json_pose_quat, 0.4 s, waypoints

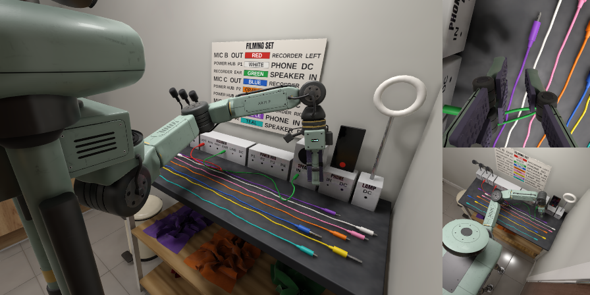R 681 -284 938, -6 -23 -97, -94 -32 13, 19. Base. Camera 59 -414 1252, 73 58 -37, 63 -78 3
{"arm": {"position": [0.681, -0.284, 0.938], "rotation": [0.111, 0.810, -0.574, 0.042], "gripper": 0.019}, "base": [0.000, 0.000, 0.000]}

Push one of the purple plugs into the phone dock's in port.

{"arm": {"position": [0.671, -0.317, 0.916], "rotation": [0.054, 0.732, -0.678, 0.041]}}
